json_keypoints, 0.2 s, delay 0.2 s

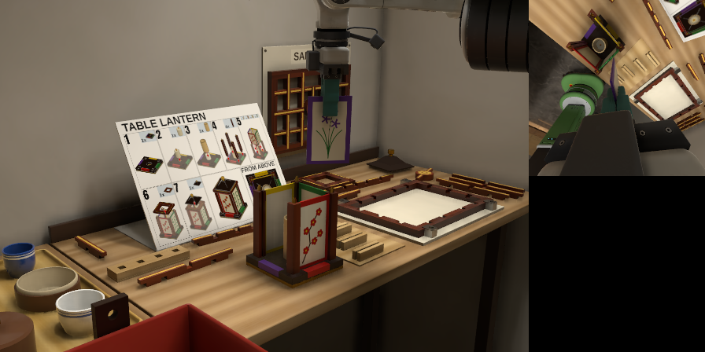R 559 -402 317, 0 0 -100, 25 -97 0, 6. Base. Camera 529 757 511, 13 -95 -28, -99 -14 0
{"arm": {"points": [559.2, -401.5, 437.2, 555.9, -389.3, 317.1, 562.4, -414.9, 317.2]}, "base": [0.0, 0.0, 0.000]}

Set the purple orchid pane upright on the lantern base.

{"arm": {"points": [621.8, -332.9, 442.5, 626.2, -323.6, 322.5, 617.8, -341.8, 322.5]}}
